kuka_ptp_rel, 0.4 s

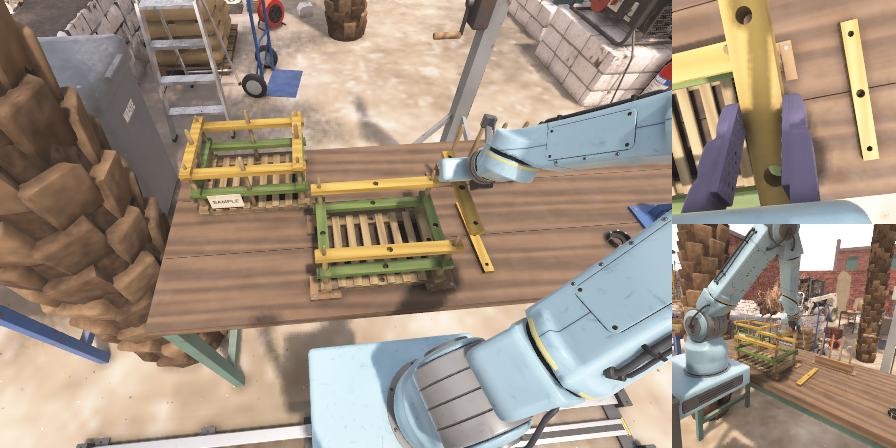R joints 77 35 67 133 -112 23 -108, 489 -154 237, 58 -2 -82, -3 -100 1, 25. Torso joints 579. Base. Head -6 54. Camera 12 178 756, 58 -6 -81, -10 -100 0

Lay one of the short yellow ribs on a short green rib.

PTP_REL {A1 -1.97, A2 3.29, A3 2.16, A4 3.08, A5 -9.22, A6 6.51, A7 6.54}
GRIP(15.1)
